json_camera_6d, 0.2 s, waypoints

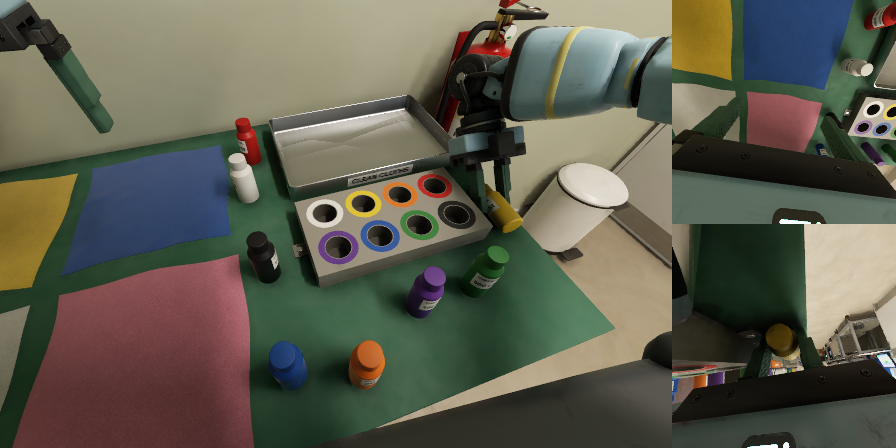R 271 -35 502, 18 97 14, 96 -20 18, 35. L -303 -100 292, 0 62 79, 98 -17 13, 110. Base. Head -12 52. Camera 389, 0 -62 -79
{"right": {"position": [0.271, -0.035, 0.502], "rotation": [-0.203, -0.098, 0.974, 0.963, -0.201, 0.180], "gripper": 0.035}, "left": {"position": [-0.303, -0.100, 0.292], "rotation": [-0.210, -0.769, 0.603, 0.978, -0.165, 0.129], "gripper": 0.110}, "base": [0.000, 0.000, 0.000], "head": [-0.210, 0.906]}

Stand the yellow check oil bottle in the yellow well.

{"right": {"position": [0.268, -0.058, 0.473], "rotation": [-0.201, -0.104, 0.974, 0.965, -0.191, 0.179], "gripper": 0.024}, "left": {"position": [-0.303, -0.100, 0.292], "rotation": [-0.210, -0.769, 0.603, 0.978, -0.165, 0.129], "gripper": 0.110}, "base": [-0.001, 0.000, 0.000], "head": [-0.207, 0.907]}
